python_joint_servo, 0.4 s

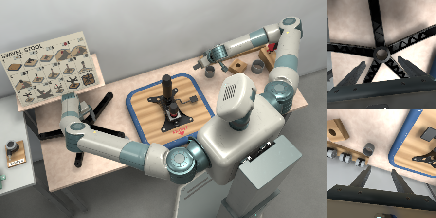R joints 77 57 -102 122 -139 66 80, 601 -298 181, 49 -1 -87, 2 100 0, 76. L joints 84 38 -119 59 104 -59 19, 712 418 91, 0 0 -100, 1 -100 0, 122. Torso joints 756. Base. Camera -286 512 1784, 42 -26 -87, -58 -82 -4
right.servo_j([1.349, 1.000, -1.784, 2.129, -2.420, 1.158, 1.392])
right.gripper.move(0.076)
left.servo_j([1.464, 0.667, -2.083, 1.038, 1.811, -1.032, 0.334])
left.gripper.move(0.122)
torso.move(0.756)
base.move(0.000, 0.000, 0.000)

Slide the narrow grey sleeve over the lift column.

right.servo_j([1.205, 1.148, -1.853, 1.944, -2.670, 0.632, 1.140])
left.servo_j([1.461, 0.665, -2.082, 1.032, 1.813, -1.031, 0.331])
torso.move(0.757)
